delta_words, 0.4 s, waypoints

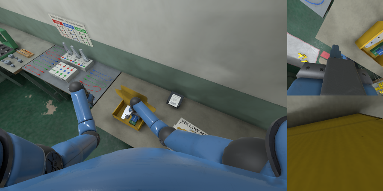R -65 901 338, -4 100 -7, 88 0 -48, 54. L -398 764 380, -1 100 0, 100 1 -4, 0. Base. Camera 944, 0 86 52, 100 0 0

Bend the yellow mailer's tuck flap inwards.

R up 10 open 9 L right 0 B500500500
